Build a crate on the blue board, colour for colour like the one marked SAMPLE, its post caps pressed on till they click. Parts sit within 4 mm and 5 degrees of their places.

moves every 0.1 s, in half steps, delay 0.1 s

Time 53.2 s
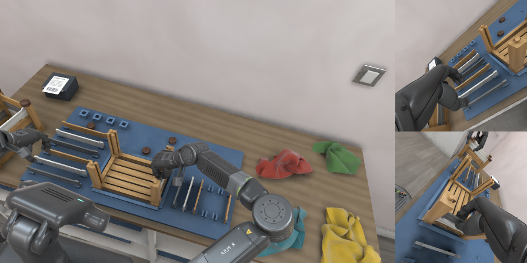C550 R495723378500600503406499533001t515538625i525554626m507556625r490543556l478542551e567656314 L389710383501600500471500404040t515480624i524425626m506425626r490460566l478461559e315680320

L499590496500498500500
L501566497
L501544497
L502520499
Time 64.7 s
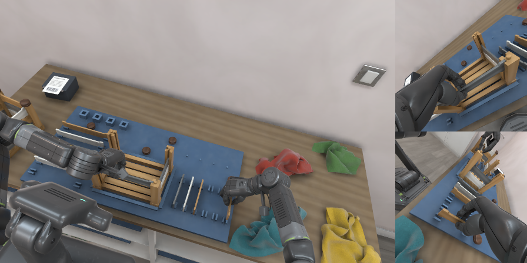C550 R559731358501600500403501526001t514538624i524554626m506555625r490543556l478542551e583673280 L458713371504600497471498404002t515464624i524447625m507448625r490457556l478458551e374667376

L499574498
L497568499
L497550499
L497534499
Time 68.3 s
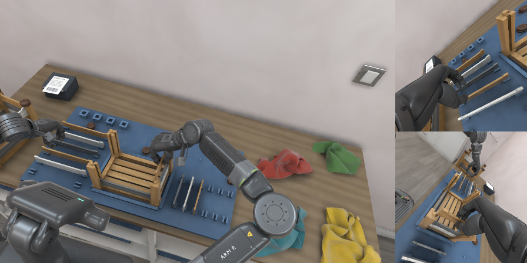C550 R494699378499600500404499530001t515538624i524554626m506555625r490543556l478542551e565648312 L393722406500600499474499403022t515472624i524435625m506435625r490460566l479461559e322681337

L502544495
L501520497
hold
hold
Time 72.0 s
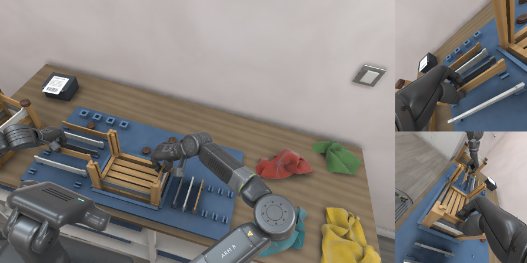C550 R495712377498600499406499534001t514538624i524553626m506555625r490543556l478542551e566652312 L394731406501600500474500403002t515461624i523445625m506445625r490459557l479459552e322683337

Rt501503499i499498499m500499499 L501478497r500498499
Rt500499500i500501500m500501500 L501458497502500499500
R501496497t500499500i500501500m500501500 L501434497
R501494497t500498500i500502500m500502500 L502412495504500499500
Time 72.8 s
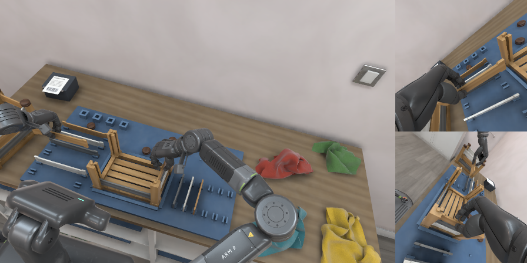C550 R495706377498600499406499534012t514532625i524559626m506561625r490542557l478542551e566651311 L396703404502600503475504403002t515461624i523445625m506445625r490457556l478458551e323679339

R573450472499492498500r500499504l501498506e527502453 L591450448
R601484463501490497500t500499500r500500503e537516441 L604480441
R603528462501490497500r500501504l500499502 L607494439
R588562466499492498500l500500502 L607496439
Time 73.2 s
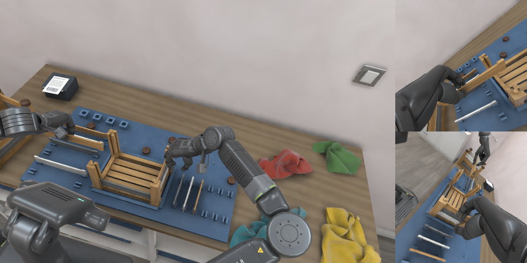C550 R512698372499600500404499529022t515528625i524565626m506565625r490540562l478540558e572651302 L415695393503600505474505404002t515461624i523445625m506445625r490457556l478458551e331671350

R551594478499494498500 L608498441500502500500
R520610490r500500502e515542494 L605498440e601458568
R503606497e507532506 L604498441e606454558
R499592498l501499501e504528509 L599498440t500490497e615456548
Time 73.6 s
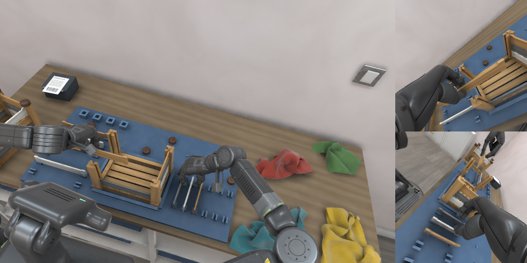C550 R521719368500600500403500526022t515528625i524565626m506565625r490541565l478540559e578662296 L438694381502600505473505404002t515461624i523445625m506445625r490457556l478458551e350664365

R499568496e502522510 L590500446e607466538
R499542496 L575502456499502498500e592474522
R497518499 L547512471e561490513
L519522484
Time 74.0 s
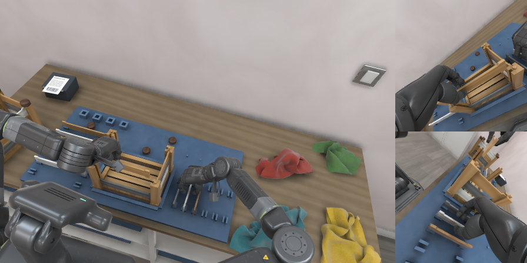C550 R522731368500600500403500526022t515528625i524565626m506565625r490541566l479539560e578666297 L455695371502600505473505404002t515462624i523445625m506445625r490457556l478458551e373656373

R496498500 L504516494
hold
hold
hold
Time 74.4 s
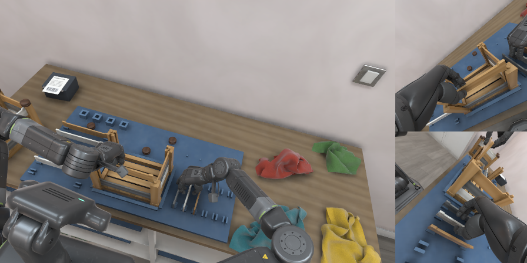C550 R521733368500600500403500526022t515528625i524565626m506565625r490541566l479539560e578666298 L458698370503600504472505404002t515462624i523445625m506445625r490457556l478458551e377657374

hold
hold
R496496500 L496498500
R494496500 L494498500
hold
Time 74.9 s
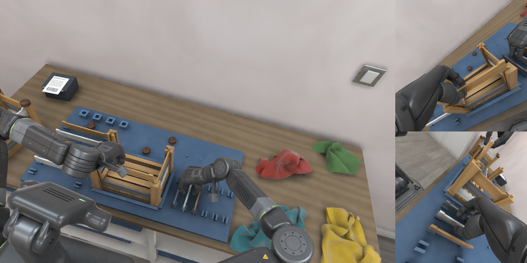C550 R521732368500600500403500526022t515528625i524565626m506565625r490541566l479539560e578666298 L458698370503600505472505404002t515462624i523445625m506445625r490457556l478458551e377657374

hold
hold
R499514498t500504500i500496500m500498500 L499504498499498503500
R499530498t500506500i500494500m500496500 L499508498499496503500
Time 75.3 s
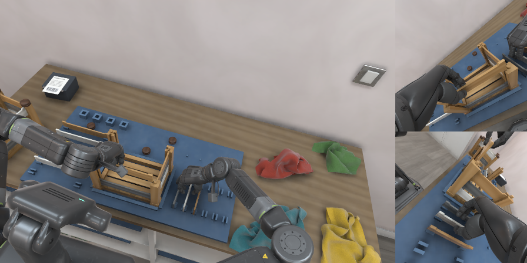C550 R521732368500600500403500526022t515528625i524565626m506565625r490541566l479539560e578666298 L458698370503600504472505404002t515462624i523445625m506445625r490457556l478458551e377657374

R499534498t500506500i500494500m500496500 L499510498
R497528499t500505500i500494500m500495500 L497510499500498500500
R497514499t500505500i500494500m500495500 L497510497
R497504499t500505500i500494500m500495500 L497510497
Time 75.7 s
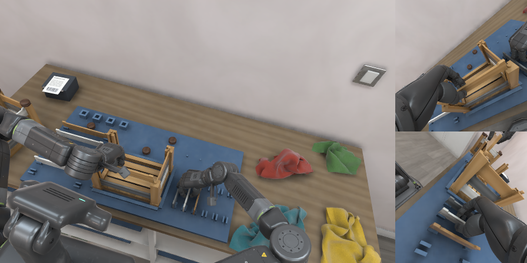C550 R521740368500600500403500526009t515535625i524558626m506560625r490541566l479539560e578669299 L458701370502600504474504403002t515462624i523445625m506445625r490457556l478458551e378657375

R497498499500500500500t500505499i500493499m500495500 L497506499
Rt500501499i500498499m500495500
Rm500495500
R499498498t500505499i499496499m500500499
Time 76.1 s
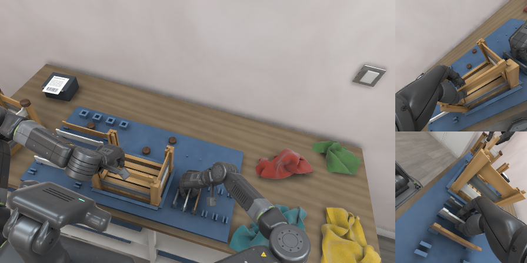C550 R521740368500600500403500526004t515536625i524555626m506555626r490541566l479539560e578669299 L458702370502600504474504403002t515462624i523445625m506445625r490457556l478458551e378658375

Rt501510498i499494499m500499499r500500498l500501498
Rt501514496i498493498m500497497r500500497l501500497
Ri498492497m500495497l501500497
R499498498r500500497l501500497
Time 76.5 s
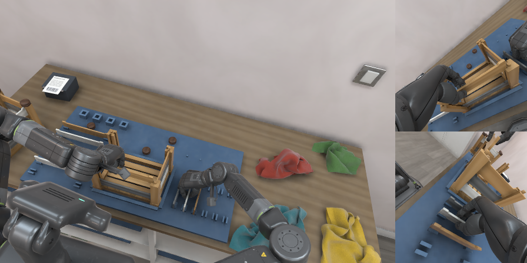C550 R521740368500600500403500526002t515538625i524554626m507555625r490541564l479539558e578670299 L458702370502600504474504403002t515462624i523445625m506445625r490457556l478458551e378658375

Rr500500497
Rl500500498
Rr500500497l500500498
hold
Rr500501497l500501498 L499506498
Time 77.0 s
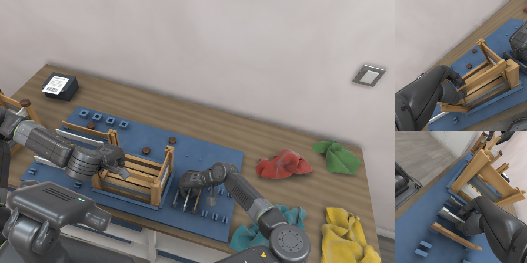C550 R521740368500600500403500526001t515538625i525554626m507555625r490540561l479539555e578670299 L458702370502600504474504403002t515462624i523445625m506445625r490457556l478458551e378658375

R499496498 L499520498
R500492500 L497538499499502498500
R500486500r500501498l500501498 L497556497
R499478498 L497564497
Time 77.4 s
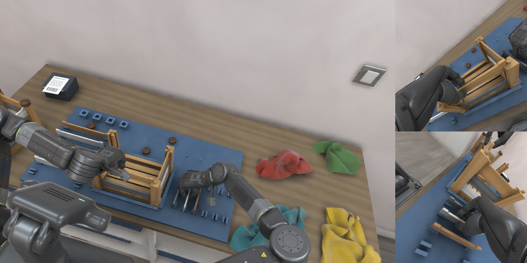C550 R521739368500600500403500526001t515538625i525554626m507555625r490541558l479540553e578669299 L458707370502600504474504404002t515462624i523445625m506445625r490457556l478458551e378661376

R499470496 L499564498
R497466499t501512496r499501499l500501500 L499552498e507528506
R497464499e499486498 L497538499i499505498m499507497e501518504
R497472499e497486499 L497522499
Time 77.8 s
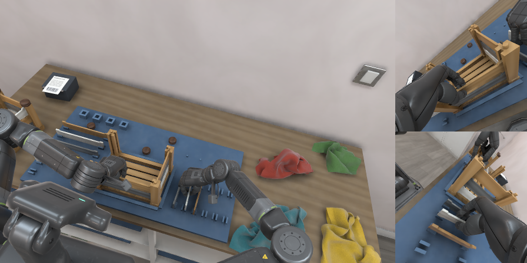C550 R521734368500600500403500526001t515538625i525554626m507555625r490542556l478541551e578668298 L458720370502600503473504404002t515462624i523445625m506445625r490457556l478458551e379669378

R497484499
hold
hold
hold
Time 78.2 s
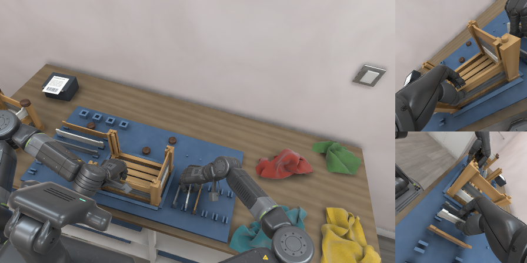C550 R521731368500600500403500526001t515538625i525554626m507555625r490542556l478542551e578666297 L458723370502600504474504404002t515462624i523445625m506445625r490457556l478458551e379670378

hold
hold
R496498500
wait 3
Lt500495498i500502499m500503498
R497494499t503512496m499495498r500501500 L497498499t499500500i500501500m500501500
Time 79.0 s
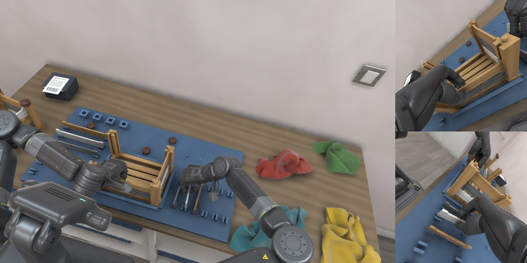C550 R521731368500600500403500526001t515538625i525554626m507555625r490542556l478542551e578666298 L458723370502600504474504404002t515462624i523445625m506445625r490457556l478458551e379670378

R497476499 Lt500501500i500499500m500499500
R497452499 L497494499t500501500i500498500m500498500
R497422499e495472493 L497478499t500502500i500497500m500497500
R496400500498500501500e492460495 L497456499t500503500i500497500m500497500
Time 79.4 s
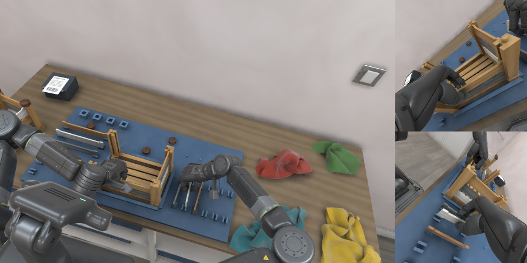C550 R521726368500600500403500526001t515538625i525554626m506555625r490543556l478542551e578665297 L458723370502600503474504404005t514464625i523444625m506444625r490457556l478458551e379670378

R480386503 L497430499t500508500i500492500m500492500r500502504l501502502
R459384510 L494410500r500501503l501502503
R426404520497502499500e465448542 L477402507t501505500r500502507l500502506
R399430528e451444557 L452408514r500500504l500501505
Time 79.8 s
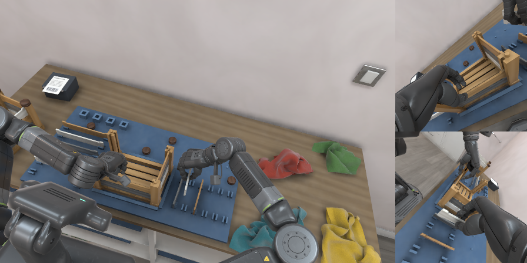C550 R518707369500600499403500526001t515538625i525554626m506555625r490543556l478542551e575656298 L458712370502600504474504404016t514469625i524438625m506438625r490458558l479459552e377663376

R380462534500502500500e443454569 L416442528498498501500r500500504
R374484536500504500500e439464571 L392478536r500500502
R371496537500504500500e431468572 L380496540498500501500r500500502l500500502
R373498536503504501500e424470570 L382498539
